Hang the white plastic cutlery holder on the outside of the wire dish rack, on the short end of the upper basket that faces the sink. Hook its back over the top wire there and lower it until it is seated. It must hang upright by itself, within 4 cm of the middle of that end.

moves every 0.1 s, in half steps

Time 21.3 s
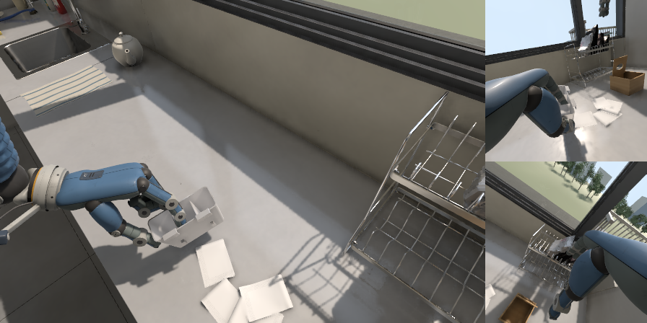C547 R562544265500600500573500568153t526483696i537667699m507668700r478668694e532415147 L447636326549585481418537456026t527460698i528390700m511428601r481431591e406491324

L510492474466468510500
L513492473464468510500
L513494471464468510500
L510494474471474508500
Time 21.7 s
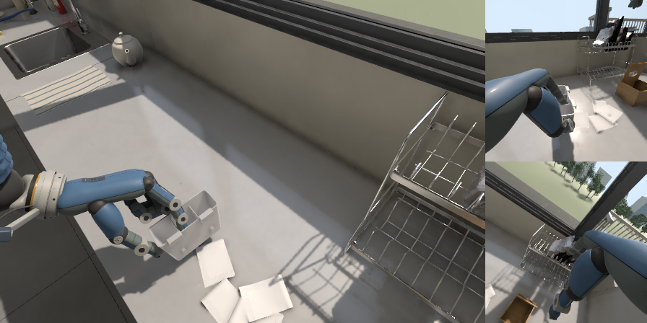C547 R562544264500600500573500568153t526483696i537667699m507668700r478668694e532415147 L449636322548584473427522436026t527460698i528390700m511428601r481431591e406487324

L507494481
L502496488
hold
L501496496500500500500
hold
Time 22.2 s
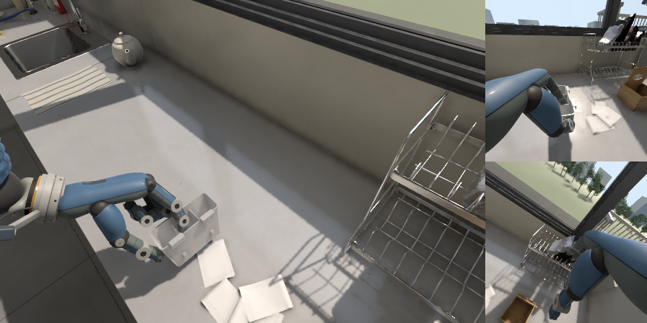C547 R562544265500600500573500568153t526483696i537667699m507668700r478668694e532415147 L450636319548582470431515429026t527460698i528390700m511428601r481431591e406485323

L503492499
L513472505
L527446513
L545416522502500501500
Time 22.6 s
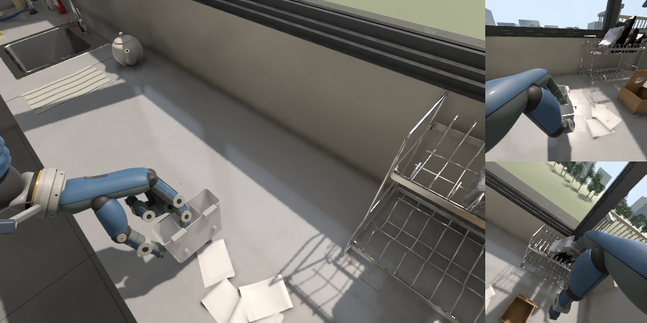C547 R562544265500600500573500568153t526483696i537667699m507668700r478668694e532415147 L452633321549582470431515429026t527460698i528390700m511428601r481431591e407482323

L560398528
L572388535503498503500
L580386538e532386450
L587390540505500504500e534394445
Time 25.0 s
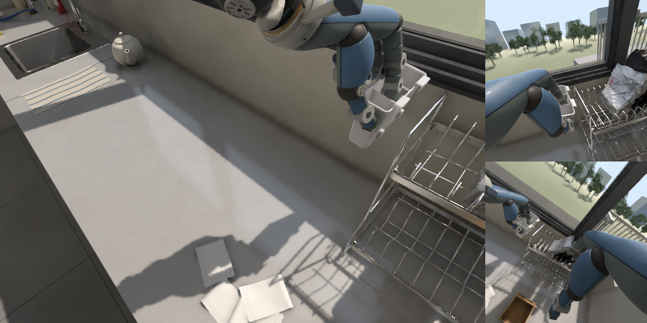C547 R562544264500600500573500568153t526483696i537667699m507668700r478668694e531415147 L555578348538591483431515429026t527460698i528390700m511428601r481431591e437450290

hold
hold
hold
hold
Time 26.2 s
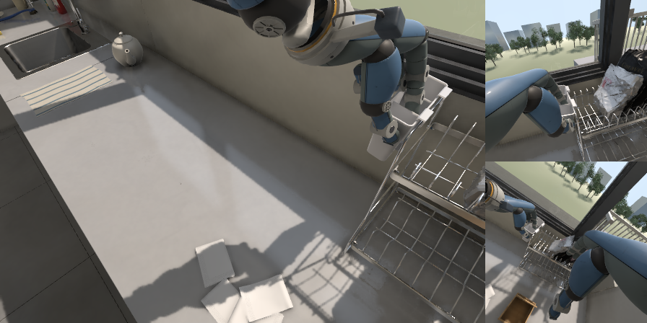C547 R562544264500600500573500568153t526483696i537667699m507668700r478668694e531415147 L561580342539591484432516429026t527460698i528390700m511428601r481431591e444453283

L496506494e499532523
L495510496t501493499i500509498r500500499e495534528
L493516495497500497500e495538530
L493518497494500493500e494546538
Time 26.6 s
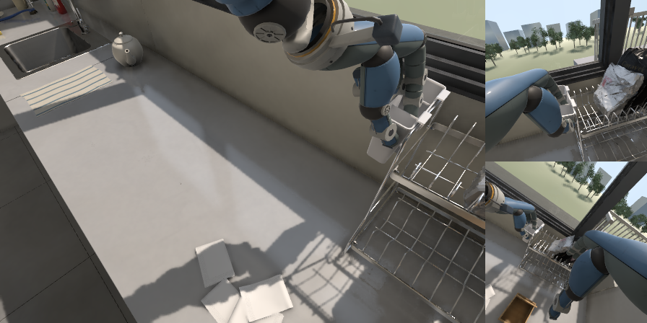C547 R562544264500600500573500568153t526483696i537667699m507668700r478668694e531415147 L561582342539590483432516429026t527461698i527390700m511428601r481431590e444455284

L493518497489500489500e487548544
L494514498486500486500e480550552
L495510496484500485500e477550553
L493508497486500486500
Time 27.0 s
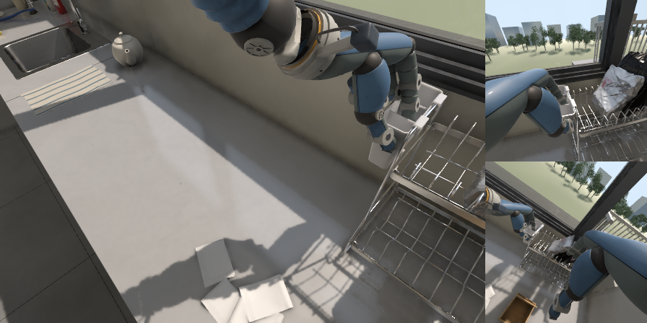C547 R562544264500600500573500568153t526483696i537667699m507668700r478668694e531415147 L561585342545586476433515427026t527461698i527390700m511428601r481431590e443458289

L493504495488500487500
hold
L496500494496500494500
hold
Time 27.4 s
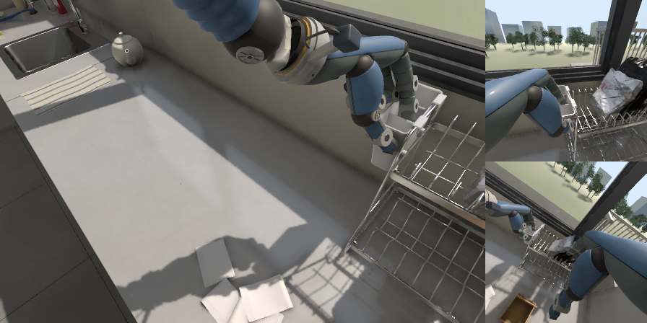C547 R562544264500600500573500568153t526483696i537667699m507668700r478668694e531415147 L561585342549583473433515427026t527461698i527390700m511428601r481431590e440461293

hold
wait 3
Lt500496499i500504499
Lt499500500i500500501
Lt500502500i500499500
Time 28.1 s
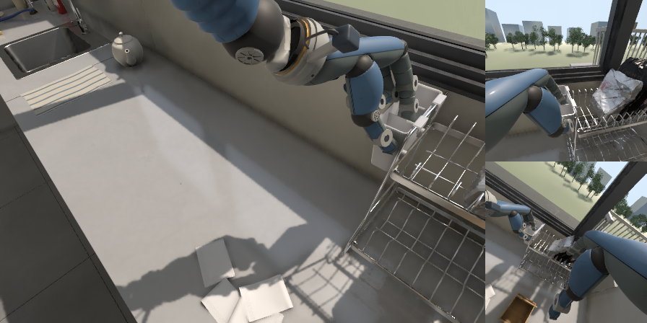C547 R562544264500600500573500568153t526483696i537667699m507668700r478668694e531415147 L561585342549583473434515427027t526462698i527389700m511428601r481431590e440461293

Lt500503500i500498500
Lt500504500i499497499
Lt500507500i499492500m500501504r500502504
L496496494t500507500i499491500m500501509r500503509
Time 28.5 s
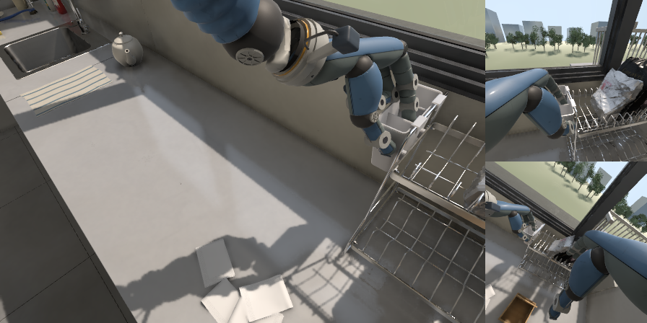C547 R562544264500600500573500568153t526483696i537667699m507668700r478668694e531415147 L561586342549583473434515427036t526468698i526383700m511429604r481433592e440461293

Lm500500509r500504510
Lt500503500m500500510r500501509
Lm500500509r500500507
Lm500501506r500500505
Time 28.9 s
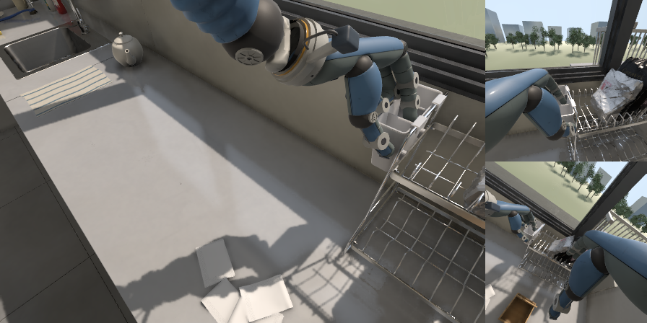C547 R562544264500600500573500568153t526483696i537667699m507668700r478668694e531415147 L561585342549583473434515427042t526472698i526378700m511430617r482435604e440461293

Lm500500503
L496488494m500500502
L496470494r500500501
L496442494
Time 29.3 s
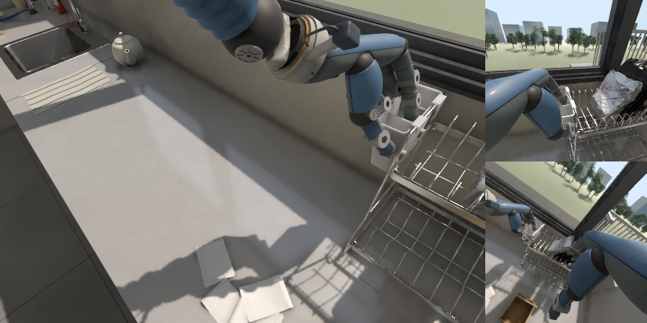C547 R562544264500600500573500568153t526483696i537667699m507668700r478668694e531415147 L561584342549583473434516427042t526472698i526378700m511430619r482436606e440460293

L497414492
L487396490499502502500
L470390484
L442404478
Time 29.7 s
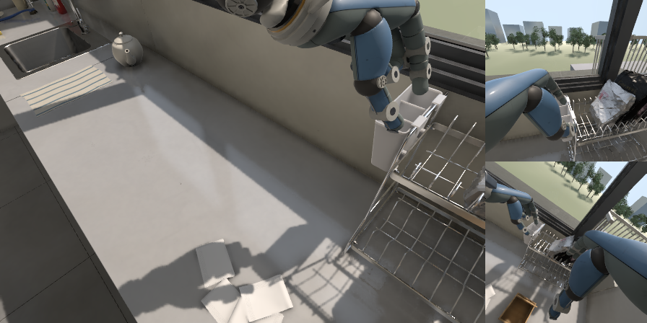C547 R562544264500600500573500568153t526483696i537667699m507668700r478668694e531415147 L559568342549583473434515426042t526472698i526378700m511430619r482435606e435449292

L415430469e458428492
L404458465498502499500e466440489
L407478464
L430490471
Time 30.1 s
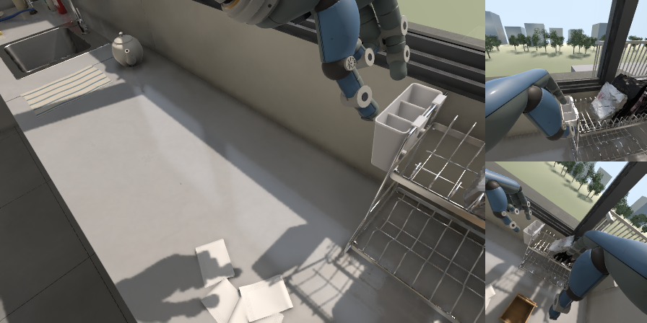C547 R562544264500600500573500568153t526483696i537667699m507668700r478668694e531415147 L545560339550583475435517426042t526472698i526378700m511430619r482435606e430435287

L457496477
hold
hold
hold
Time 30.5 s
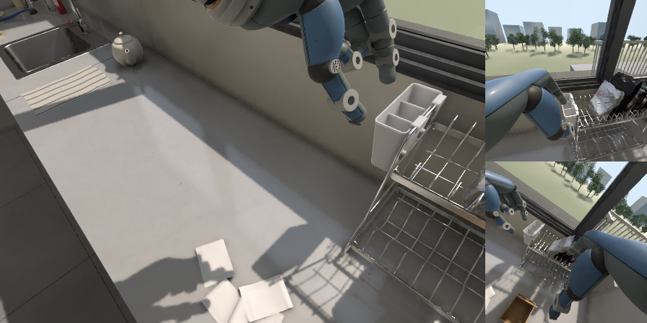C547 R562544264500600500573500568153t526483696i537667699m507668700r478668694e531415147 L542560337549583473434516427042t526472698i526378700m511430619r482435606e427432287

hold
hold
hold
L496498494
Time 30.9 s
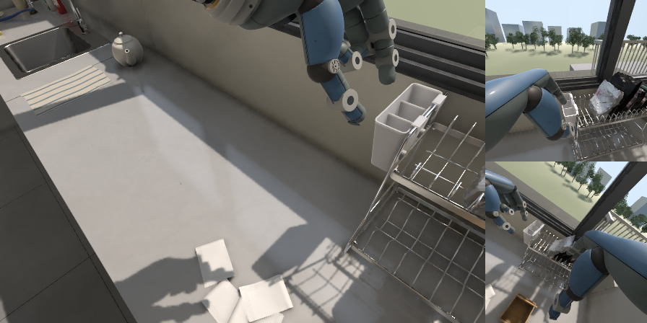C547 R562544264500600500573500568153t526483696i537667699m507668700r478668694e531415147 L542560337549583473434515427042t526472698i526378700m511430619r482435606e427432287

L496500494
hold
hold
hold
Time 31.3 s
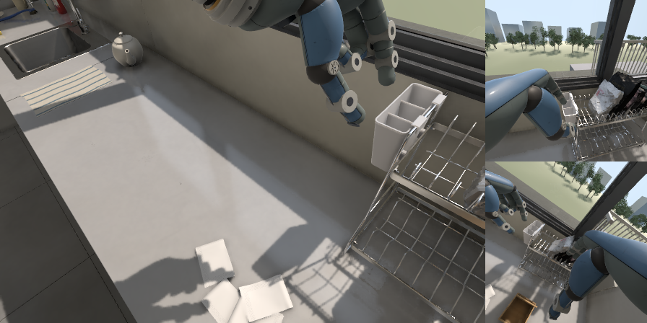C547 R562544264500600500573500568153t526483696i537667699m507668700r478668694e531415147 L542561337549583472434515427042t526472698i526378700m511430619r482435606e427432287

hold
hold
hold
hold
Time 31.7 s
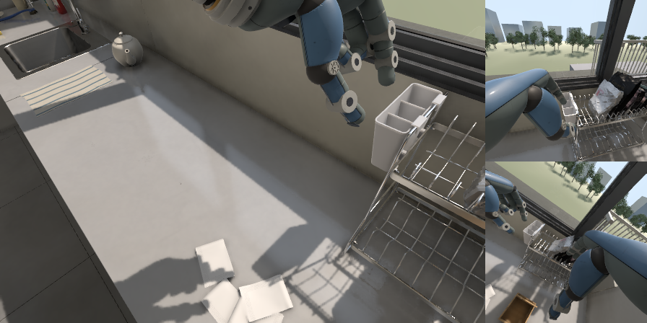C547 R562544264500600500573500568153t526483696i537667699m507668700r478668694e531415147 L542561337549583472433515427042t526472698i526378700m511430619r482435606e427432287

hold
hold
hold
hold
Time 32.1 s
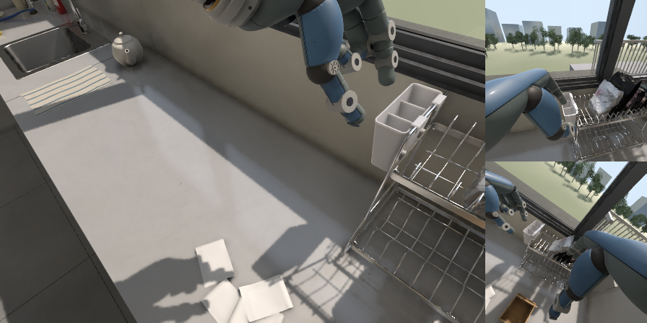C547 R562544264500600500573500568153t526483696i537667699m507668700r478668694e531415147 L542561337549583472433515427042t526472698i526378700m511430619r482435606e427432287

done
